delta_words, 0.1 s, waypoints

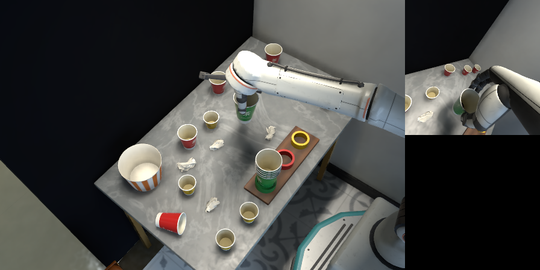R 71 921 766, -2 100 1, 28 -1 96, 67, tips 22 21 176, 34 110 178, 9 109 178, -14 58 89, -30 56 80. Base. Camera 1152, -6 82 57, 100 7 0

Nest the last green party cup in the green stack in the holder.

R right 42 up 60 near 133 tipnear 1 tipright 1 close 2t500502500i500499500m500499500r500500500l500500502 B499501500
